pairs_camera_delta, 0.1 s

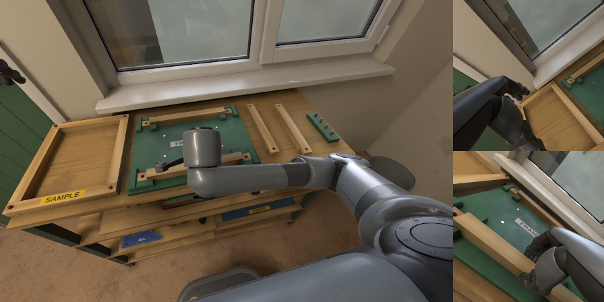R -93 40 553, -1 63 77, -27 -75 61, 24, tips 17 29 123, 26 69 124, 6 69 124, -15 69 121. L -428 -106 328, 0 64 77, 24 74 -62, 96, tips 17 13 122, 29 -106 123, 6 -107 125, -18 -107 121. Base. Head -14 50. Camera 489, 0 -64 -77

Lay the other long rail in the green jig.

R: position x=+1 y=+1 z=+2 rotation rx=-0.1 ry=+0.0 rz=+0.0 grip=-15 thumb thumb_x=+2 thumb_y=+16 thumb_z=-4 index index_x=-1 index_y=-10 index_z=-2 middle middle_x=+0 middle_y=-5 middle_z=-1 ring ring_x=+0 ring_y=-2 ring_z=+0 | L: position x=+0 y=+0 z=+0 | base forward=+0 left=+0 turn_left=+0.0
